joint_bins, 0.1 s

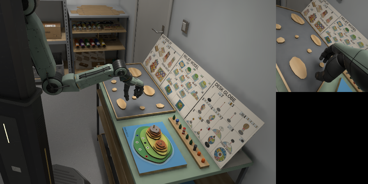R joints 68 6 104 18 -78 -29, 345 -438 105, 0 1 -100, 80 -60 -1, 49, tips 20 22 149, 31 90 149, 8 90 150, -13 49 80. Torso joints 740. Base. Camera -837 -657 904, 83 13 -54, 21 -97 8

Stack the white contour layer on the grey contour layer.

118 127 129 127 129 129 109 128 128 128 128 128 128 128 128 128 128 128 128 128 128 128 128
